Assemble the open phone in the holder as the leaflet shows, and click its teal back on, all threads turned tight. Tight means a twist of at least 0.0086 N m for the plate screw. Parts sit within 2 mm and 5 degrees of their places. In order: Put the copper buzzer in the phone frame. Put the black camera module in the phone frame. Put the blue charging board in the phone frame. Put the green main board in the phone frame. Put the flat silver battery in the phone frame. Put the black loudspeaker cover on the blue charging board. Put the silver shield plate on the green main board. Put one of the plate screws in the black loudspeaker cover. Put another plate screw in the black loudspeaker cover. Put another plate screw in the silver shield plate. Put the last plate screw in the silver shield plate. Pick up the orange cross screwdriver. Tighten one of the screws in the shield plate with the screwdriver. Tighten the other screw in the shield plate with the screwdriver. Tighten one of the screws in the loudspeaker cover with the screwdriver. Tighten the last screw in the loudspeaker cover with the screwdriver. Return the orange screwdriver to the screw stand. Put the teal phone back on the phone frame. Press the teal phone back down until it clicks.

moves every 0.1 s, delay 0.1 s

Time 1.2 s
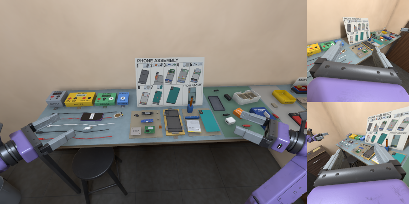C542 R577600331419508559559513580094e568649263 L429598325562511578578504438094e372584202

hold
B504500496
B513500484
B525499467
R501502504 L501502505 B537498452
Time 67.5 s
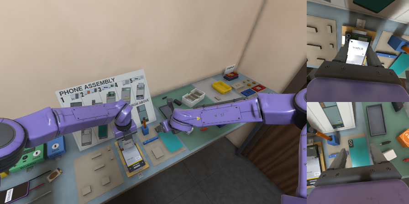C542 R518646363480582554588491546071e597560305 L472657344500600499588501548053e425568284

hold
L499501501501500500500
hold
L500500499
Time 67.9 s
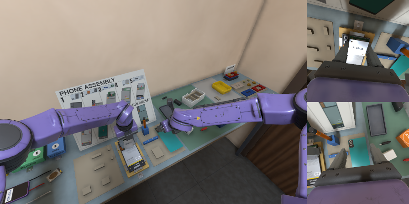C542 R518646363480582554588491546071e597560305 L472659345500600500588500548053e426569285

hold
hold
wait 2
L498500503
L497501505
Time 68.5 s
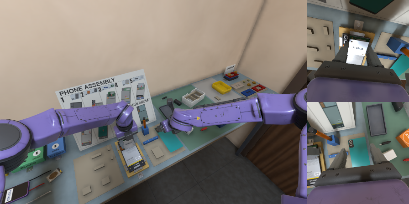C542 R518646363480582554588491546071e597560305 L472659345500600500588500548053e426569285

L497501505
L498501504
hold
L499500501
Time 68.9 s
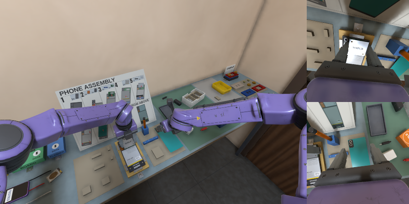C542 R518646363480582554588491546071e597560305 L472659346500600500588500548053e426569285

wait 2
L500500500500500501500
hold
L500499500501500501500
hold
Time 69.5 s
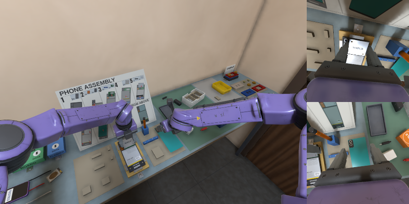C542 R518646363480582554588491546071e597560305 L471659347499600500588501548053e427569285

hold
hold
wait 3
L500500500499500500500
L500501500499500499500
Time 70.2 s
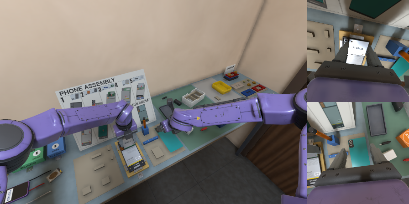C542 R518646363480582554588491546071e597560305 L471659347499600501588501548053e426569285

hold
hold
hold
hold
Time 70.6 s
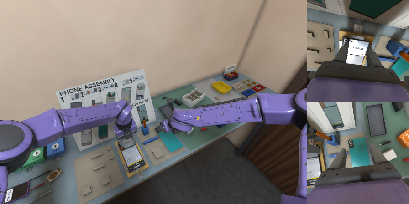C542 R518646363480582554588491546071e597560305 L471659347500600500588500548053e426570285

hold
hold
hold
L500500500500500500507
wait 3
R497501497500500500494 L499497499
R493502492498500500500 L498491498
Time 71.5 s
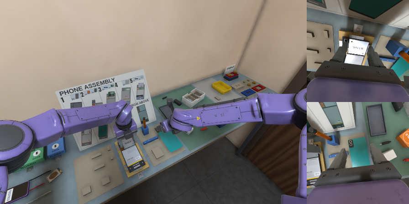C542 R518646363480582554588491546071e597560305 L471659347500600500588500548060e427570285

R486504484495500498483 L492486494
R479506474491500497500 L483483486501500500500
R472508466487500495486 L471482477504500500503
R468510460483500494500 L460483470508500501500
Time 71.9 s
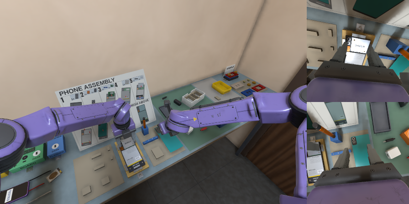C542 R514647358481585550588492546054e594560306 L469656345500600500588500548060e423566284

R466510457480500492488 L453483465512500502500
R467510456478500492500 L450484463516500503500e448464458
R467510456478500492486 L450483462518500503503
R466510454478500492500 L450483462520500504500
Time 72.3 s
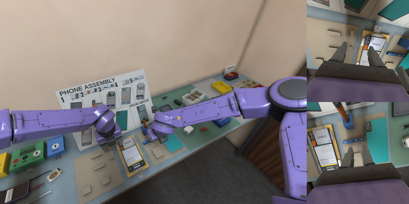C542 R504650345489594532588495547028e582558311 L455650335498599513588496548063e407556273

R465509454479499493486 L451483462520500504500
R465509455481499494500 L451483462519500504500
R468508460485500495500 L454484465517500503503
R473508466491500497500 L460486469513500502500
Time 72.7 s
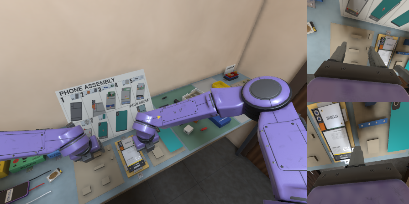C542 R493653330497600508587498549000e569561314 L439644322493593535588489546066e391547255

R479509474 L469489475510500502500
R486510483 L478492482
R492509490 L486495489503500501500
L492498495501500501500
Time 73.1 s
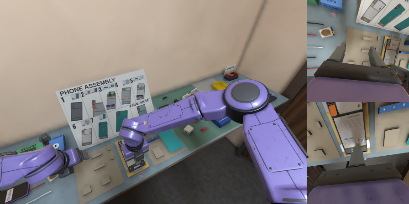C542 R486656320501600500587499549000e560563315 L428640313492588547588484544069e381548237

hold
hold
hold
R500500500
hold
